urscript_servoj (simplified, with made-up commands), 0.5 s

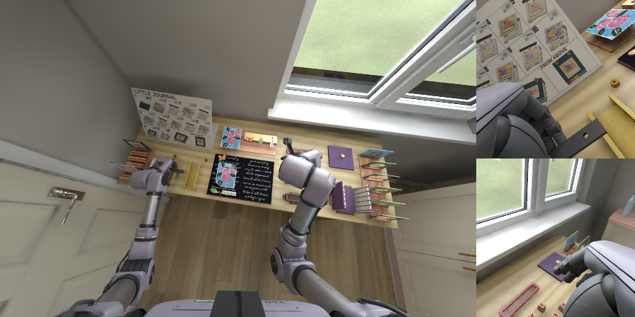R joints 4 -11 138 138 102 -118, 455 -232 1152, 42 8 -90, 18 -98 0, 96, tips 15 -12 123, 26 105 124, 5 106 125, -16 106 122, -40 102 103. L joints -2 16 94 23 -53 -11, 474 351 905, 3 0 -100, -99 17 -3, 15, tips 15 -30 124, 22 -60 125, 5 -60 125, -12 -41 57, -27 -39 53. Torso joints 715. Base. Camera 216 0 1722, 37 0 -93, 1 -100 0
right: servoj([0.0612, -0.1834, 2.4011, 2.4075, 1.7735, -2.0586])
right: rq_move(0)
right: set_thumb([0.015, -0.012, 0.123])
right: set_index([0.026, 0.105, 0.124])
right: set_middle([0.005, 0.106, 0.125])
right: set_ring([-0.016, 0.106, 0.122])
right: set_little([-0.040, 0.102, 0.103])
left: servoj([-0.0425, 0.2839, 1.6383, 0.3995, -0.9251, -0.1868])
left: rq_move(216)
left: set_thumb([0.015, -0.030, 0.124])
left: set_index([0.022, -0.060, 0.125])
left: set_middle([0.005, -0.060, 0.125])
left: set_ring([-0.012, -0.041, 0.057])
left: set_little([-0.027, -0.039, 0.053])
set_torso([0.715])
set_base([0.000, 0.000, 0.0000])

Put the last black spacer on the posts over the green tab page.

right: servoj([0.0604, -0.1843, 2.4014, 2.4063, 1.7732, -2.0593])
left: servoj([0.2368, 0.4121, 1.2419, 0.6741, -0.8719, -0.4385])
left: rq_move(255)
left: set_thumb([0.016, -0.040, 0.121])
left: set_index([0.022, -0.054, 0.123])
left: set_middle([0.005, -0.056, 0.123])
left: set_ring([-0.011, -0.041, 0.057])
left: set_little([-0.027, -0.040, 0.051])
set_base([0.000, 0.000, -0.0002])
